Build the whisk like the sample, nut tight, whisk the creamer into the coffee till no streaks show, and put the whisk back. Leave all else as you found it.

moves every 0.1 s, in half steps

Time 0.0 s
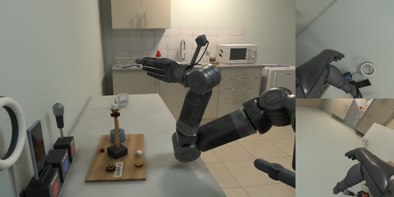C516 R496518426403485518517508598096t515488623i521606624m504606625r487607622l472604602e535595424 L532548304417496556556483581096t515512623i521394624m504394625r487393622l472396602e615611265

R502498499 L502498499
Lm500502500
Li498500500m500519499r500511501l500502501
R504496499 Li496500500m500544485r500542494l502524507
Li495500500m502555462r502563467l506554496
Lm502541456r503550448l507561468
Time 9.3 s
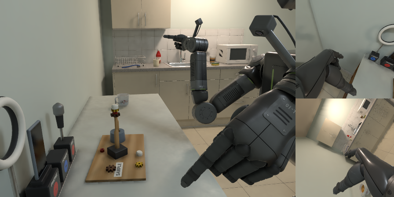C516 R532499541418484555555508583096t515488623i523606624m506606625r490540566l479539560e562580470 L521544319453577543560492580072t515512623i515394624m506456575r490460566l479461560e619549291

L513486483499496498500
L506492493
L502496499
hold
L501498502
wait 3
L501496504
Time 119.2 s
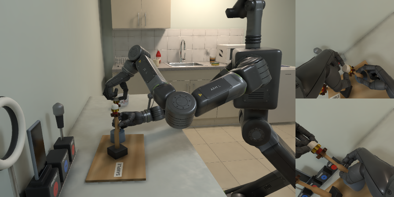C516 R465592469452509413412500548011t515532624i523558625m505558625r490543556l478542551e576588542 L465565468499600500600501503010t517472606i518437607m507456571r490460563l478461557e526555410

Lr500499498
hold
Li500503499l501500499
Rt501521493m500489494
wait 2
Lm500500499r500499499
Lt501498499l500500499
Lm500500498
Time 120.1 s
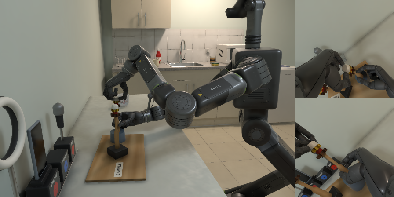C516 R465592469452509413412500548011t515532624i523558625m506558625r490543556l478542551e576588542 L465565468499600500600501503010t517471606i518437608m507456568r490458560l479460554e526555410

Lr500500499
Li501504499
Lm500499499
Lt500498499r500500499
Lt500497499i500501499m500500502r500500501l500500501
Lt501502500i500496500m500501503r500500502l500500502
Lt501503500i500495500m500501504r500500503
Lr500500503l500500502
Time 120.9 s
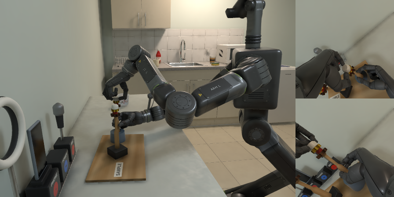C516 R465592469452509413412500548011t515531624i523558625m506558625r490543556l478542551e576588542 L465565468499600500600501503012t518473607i518434608m507457569r490459561l478460555e526555410

Lt500501500m500500502l501500502
Lm500500502r500500502
Li500501500l500500502
Lt500497499i500504499m500500502r500500502
Lt500494498i500508498
Lt501491498i501509498
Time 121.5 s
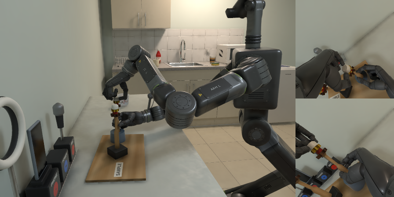C516 R465592469452509413412500548011t515531624i523558625m506558625r490543556l478542551e576588542 L465565468499600500600501503011t517472606i518436607m507457573r490459565l478460559e526555410

Lt499493498i501507498
Li502506498m500499501
Lt498493498
Lt497493498i503506498l501501501
Lt496492498i504507498r500500501
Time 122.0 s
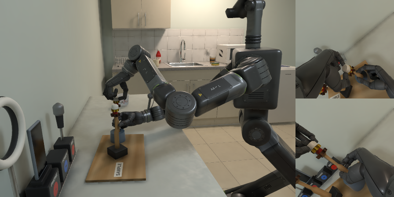C516 R465592469452509413412500548011t515531624i523558625m506558625r490543556l478542551e576588542 L465565468499600500600501503009t515471607i520437608m507456574r490459565l478460559e526555410

Lt496492498i504508498
Rt502521493m500490496 Lt496491497i503508497
Lt498491497i502507497
Li501507497
Lt500495499i500504498
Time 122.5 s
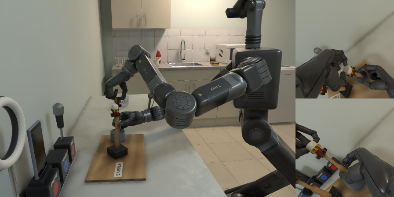C516 R466592470452509413412500548011t515531624i523557625m506557625r490543556l478542551e576588542 L465565468499600500600501503001t508465605i527442607m507456574r490459566l479461560e526555410

Lt498502501i502499500
Lt495506501i503495501
Lt496507501i504494501
Lt501506500i499494500
Lt508505500i494494500
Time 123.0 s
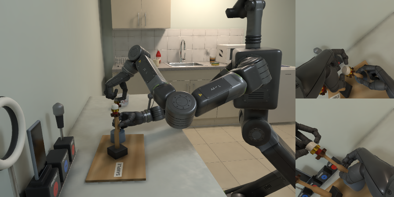C516 R466592469452509413412500548011t515531624i523557625m506558625r490543556l478542551e576588542 L465565468499600500600501503009t504470606i530437608m507456574r490459566l479461560e526555410

Lt512504500i489496500
Lt501500500i499500500
Lt499500500i500499500
Lt503502500i496498500r500501500
Lt507503500i493498500
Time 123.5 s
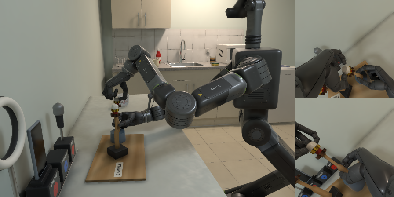C516 R465592469452509413412500548011t515531624i523557625m506557625r490543556l478542551e576588542 L465565468499600500600501503014t511473606i523432608m507456574r490459566l479461560e526555410

Lt505504500i494497500
Rt502522492i499489495 L505498505499500502500t502504500i497497500
L506498510i499497500
hold
hold
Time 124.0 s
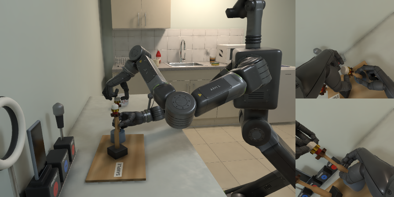C516 R466592469452509413412500548011t515531624i524557625m506557625r490543556l478542551e576588542 L466565469498600500600502503021t516479606i517428608m507456574r490459566l479461560e526556410

L502496501
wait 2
Li500501500
Rt503530488i496486495m499487493 L504498501498500499500t501495500i501505500
Rt504532486i496485494m499486492 L506496502
Rt504533486i496483493m499485492 L506496502i500505500
